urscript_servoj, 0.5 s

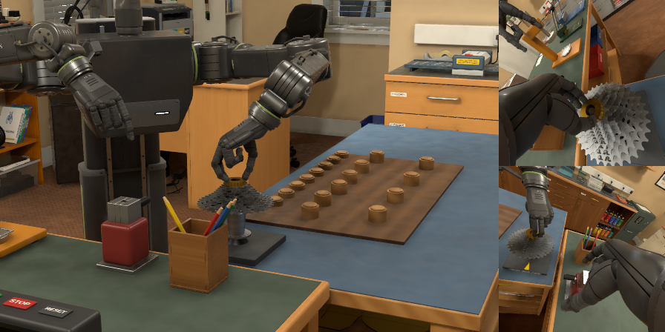R joints 109 56 -93 111 96 -59 40, 510 -135 247, -11 27 -96, 92 39 0, 48, tips 12 -2 105, 12 80 105, 5 37 62, -8 34 55, -18 32 50. L joints 97 29 -98 68 133 -75 -74, 562 80 151, 1 0 -100, 29 96 0, 25, tips 17 -22 104, 18 -60 105, 4 -59 105, -8 -36 47, -18 -35 43. Torso joints 704. Base. Camera 1916 -417 557, -90 35 -26, 36 93 -1
servoj([1.8963, 0.9843, -1.6163, 1.9354, 1.6715, -1.0264, 0.6984]) # right
rq_move(103) # right
set_thumb([0.012, -0.002, 0.105]) # right
set_index([0.012, 0.080, 0.105]) # right
set_middle([0.005, 0.037, 0.062]) # right
set_ring([-0.008, 0.034, 0.055]) # right
set_little([-0.018, 0.032, 0.050]) # right
servoj([1.6990, 0.4978, -1.7139, 1.1876, 2.3178, -1.3071, -1.2874]) # left
rq_move(177) # left
set_thumb([0.017, -0.022, 0.104]) # left
set_index([0.018, -0.060, 0.105]) # left
set_middle([0.004, -0.059, 0.105]) # left
set_ring([-0.008, -0.036, 0.047]) # left
set_little([-0.018, -0.035, 0.043]) # left
set_torso([0.704])
set_base([0.000, 0.000, 0.0000])

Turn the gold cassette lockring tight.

servoj([1.8965, 0.9808, -1.6155, 1.9295, 1.6748, -1.0280, 0.6955]) # right
set_little([-0.017, 0.033, 0.049]) # right
servoj([1.6917, 0.4857, -1.7184, 1.1695, 2.3283, -1.3299, -1.3194]) # left
rq_move(173) # left
set_thumb([0.013, -0.020, 0.104]) # left
set_index([0.019, -0.061, 0.105]) # left
set_middle([0.006, -0.061, 0.105]) # left
set_ring([-0.008, -0.036, 0.048]) # left
set_little([-0.018, -0.034, 0.044]) # left
set_torso([0.703])
set_base([0.000, 0.000, -0.0001])
